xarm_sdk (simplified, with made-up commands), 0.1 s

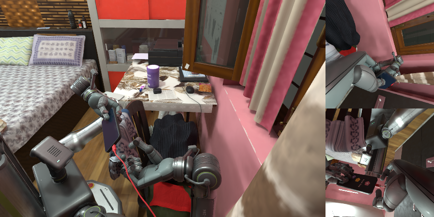R 233 -372 1003, -38 79 47, -52 24 -82, 18, tips 20 31 128, 20 81 129, 7 51 88, -12 48 79, -26 46 70. L 270 -221 1017, -42 -90 7, -73 38 57, 4, tips 17 -43 148, 25 -66 149, 4 -64 148, -15 -63 144, -32 -61 129. Camera 72 -736 1400, 55 63 -55, 75 -66 0
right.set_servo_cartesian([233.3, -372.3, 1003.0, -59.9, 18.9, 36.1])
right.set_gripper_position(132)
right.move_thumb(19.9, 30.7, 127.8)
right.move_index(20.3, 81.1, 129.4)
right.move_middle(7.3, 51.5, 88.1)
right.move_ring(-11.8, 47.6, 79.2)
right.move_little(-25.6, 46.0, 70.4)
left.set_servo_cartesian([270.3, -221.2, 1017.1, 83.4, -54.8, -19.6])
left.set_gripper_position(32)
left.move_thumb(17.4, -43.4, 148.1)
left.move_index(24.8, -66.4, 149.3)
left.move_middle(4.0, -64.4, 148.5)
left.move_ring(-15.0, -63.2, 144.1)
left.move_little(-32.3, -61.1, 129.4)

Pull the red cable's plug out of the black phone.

right.set_servo_cartesian([235.8, -373.0, 1004.3, -60.4, 19.2, 35.3])
right.set_gripper_position(138)
right.move_thumb(19.9, 30.6, 127.9)
right.move_index(20.2, 81.5, 129.6)
right.move_ring(-12.6, 47.7, 78.8)
right.move_little(-25.3, 46.1, 70.4)
left.set_servo_cartesian([271.9, -221.6, 1017.3, 82.9, -55.0, -18.5])
left.set_gripper_position(0)
left.move_thumb(20.4, -79.3, 131.1)
left.move_index(23.5, -45.5, 140.3)
left.move_middle(6.3, -51.3, 141.5)
left.move_ring(-14.6, -61.6, 143.2)
left.move_little(-32.1, -60.9, 129.3)
